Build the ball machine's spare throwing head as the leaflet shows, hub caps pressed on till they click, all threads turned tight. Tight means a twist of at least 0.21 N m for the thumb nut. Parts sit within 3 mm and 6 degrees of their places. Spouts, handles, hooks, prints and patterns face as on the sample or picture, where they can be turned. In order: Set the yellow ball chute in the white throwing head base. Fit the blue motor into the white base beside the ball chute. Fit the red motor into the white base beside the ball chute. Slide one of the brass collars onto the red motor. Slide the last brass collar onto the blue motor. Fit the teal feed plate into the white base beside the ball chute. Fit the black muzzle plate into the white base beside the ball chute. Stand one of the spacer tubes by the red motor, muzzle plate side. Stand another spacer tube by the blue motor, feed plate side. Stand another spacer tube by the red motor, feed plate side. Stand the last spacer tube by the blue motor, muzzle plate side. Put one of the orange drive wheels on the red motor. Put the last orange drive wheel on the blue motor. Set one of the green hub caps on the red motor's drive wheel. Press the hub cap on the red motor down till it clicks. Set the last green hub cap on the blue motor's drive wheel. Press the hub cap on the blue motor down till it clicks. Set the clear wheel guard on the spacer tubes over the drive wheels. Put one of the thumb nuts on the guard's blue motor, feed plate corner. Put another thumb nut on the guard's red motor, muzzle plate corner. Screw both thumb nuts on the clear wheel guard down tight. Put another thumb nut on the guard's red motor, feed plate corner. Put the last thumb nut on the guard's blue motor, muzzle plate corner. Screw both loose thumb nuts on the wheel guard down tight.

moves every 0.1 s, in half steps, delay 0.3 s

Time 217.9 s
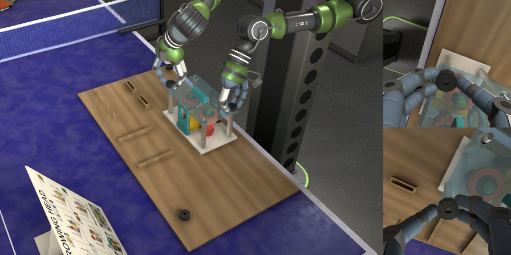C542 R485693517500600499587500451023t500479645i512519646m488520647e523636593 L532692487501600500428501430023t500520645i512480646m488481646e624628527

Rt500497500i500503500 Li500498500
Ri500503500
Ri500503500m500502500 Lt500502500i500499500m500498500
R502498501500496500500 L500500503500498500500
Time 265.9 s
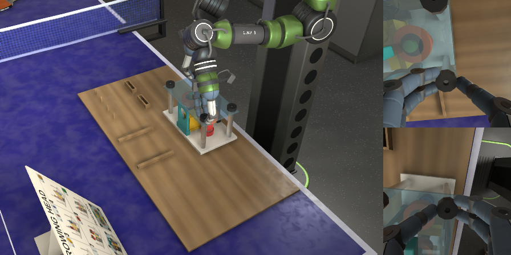C542 R506692529501600501579499562022t500479645i512518646m488518646e529636625 L511692474500600501524501403021t500520644i512481646m488482646e590637515

R500496503500608503500t500503499i500498499m500497499 L500498500497608503500t500497499i500502499m500502499
Rt500499500i500501500m500501500 L500496500t500501500i500498500m500499500
R502498501502496501500t500497500i500501500m500502500 L502498501497496503500t500502500i500497500m500497500
R500498500500434500500t500496500i500502500m500502500 L502498501499436502500t500503500i500496500m500497500
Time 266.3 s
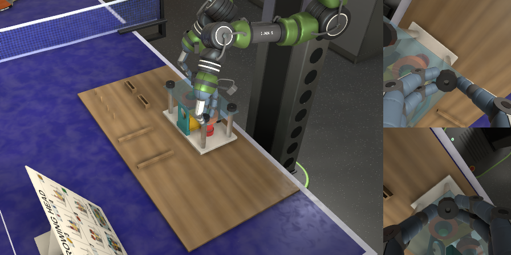C542 R506692529501600500599499489022t500480645i512518646m488519646e527637614 L511693474501600501449502414021t500520644i512482646m488482646e600636520

R500500500500390500500i500503500m500502500 L502498501500390500500t500503500m500496500
R500498500500368500500t500499500 L500498500499368502500
R502498501500360500500t500499500i500503500m500503500 L501496498499358502500
R502498501499358502500m500503500 L501496498497356500500i500498500m500498500
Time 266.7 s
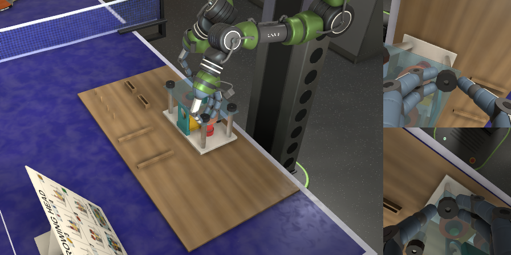C542 R506692529500600500597500474027t500477645i512520646m488521647e527638611 L511692474501600500437501422027t500523645i512479646m488479646e602636521

R502498501499360502500t500499501i500502501 L501496498497358500500t500501500
R501498498496364502500t500500501i500499501m500498500 L502498501498362499500t500500501i500500501m500501501
R500496497496390502500t500504500i500496500m500495500 L502498501498388499500t500497501i500503501m500504501
R500496497496426502500t500505500i500495500m500495500 L502498501498424499500i500504500m500505500
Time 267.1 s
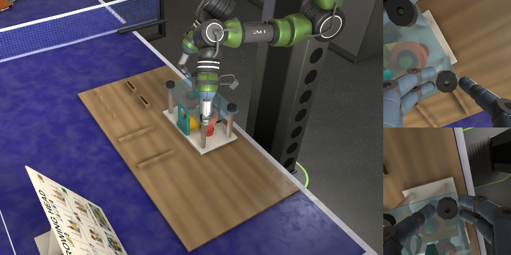C542 R506692529501600501589498545032t500475645i512524646m488524647e528637622 L512692474500600501504501400032t500525645i512476646m488476646e593637517

R500498500496486502500t500505499i500495499m500496499 L502498501498486499500t500498500i500502500m500502500
R502500501499546502500t500514495i500488496m500489496 L502498501500548500500t500491497i500507498m500508498
R500500503500594500500t500515494i500488496m500488496 L500498500500596500500t500497499i500502499m500503499
R500498503500624500500t500513495m500490497 L500500500500626500500t500491497i500506498m500507497
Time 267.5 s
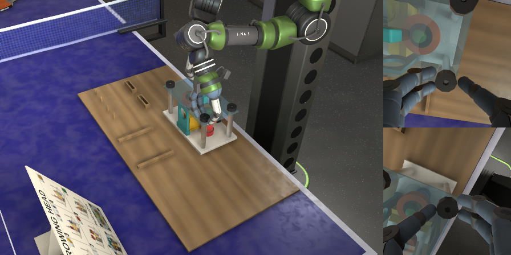C542 R506692529500600501545499589027t500477645i512521647m488521647e531635629 L512692474499600500564500423028t500523646i512478647m488479647e583638513

R500498503499638502500t500512496i500491498m500492498 L500498500500638500500t500486495i500509497m500511496
R500498503499644502500i500492498 L502498501500644500500m500510497
R500498503500646503500 L500498503499644502500m500510497
R500498503500648503500t500511497i500493498m500493498 L500498503499646502500
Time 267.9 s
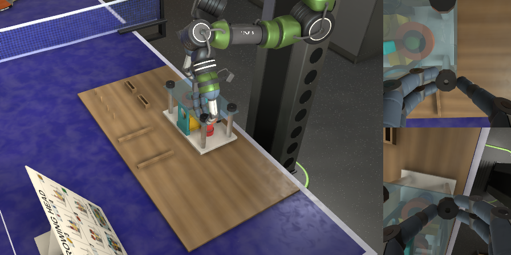C542 R506692529501600501572499569021t500480644i512518646m488518646e529636626 L511692474500600501533501406023t500520645i512480646m488481646e589638515

R500498503500628503500t500505499i500496499m500496499 L500496503497626503500t500494498i500504499m500505499
R500498503500592503500t500499500i500499500m500499500 L500496500496590505500t500499500i500499500m500499500
R500498503502532501500t500499500i500501500m500501500 L502496501497530503500t500501500i500498500m500498500
R500498500502464501500t500497500i500502500m500502500 L502498501499462502500t500502500i500497500m500497500
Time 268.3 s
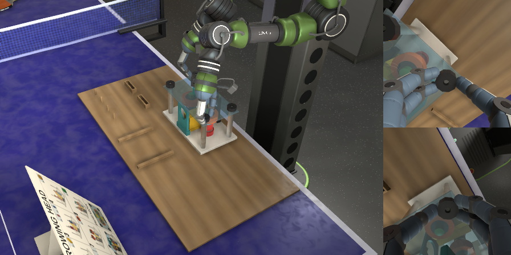C542 R506692529501600500600499499021t500480645i512518646m488518646e527637615 L511693474501600501457502410021t500520644i512481645m488482646e599636519

R500498500502410501500t500497500i500504500m500504500 L503498503500408500500t500503500i500497500m500497500
R500498500502376501500t500497500 L502498501500376500500i500498500
R502498501500362500500t500499500i500504500m500503500 L501498498499362502500t500502500
R502498501500358500500t500499500m500502500 L501498498497356500500
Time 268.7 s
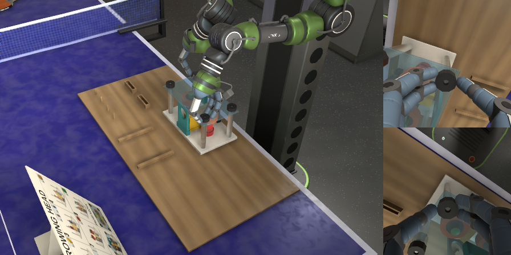C542 R506692529500600500595500469025t500478645i512520647m488520646e527638610 L511692474500600500432500427026t500522645i512479646m488480646e602636521

R502498501499358502500t500499500m500502500 L501498498497356500500i500499500m500498500
R500498500497362500500 L500498500497358500500t500501500i500498500
R500498497496376502500t500504500i500495500m500495500 L502496501498372499500t500496501i500503501m500504500
R500498497496408502500m500495500 L502496501498404499500
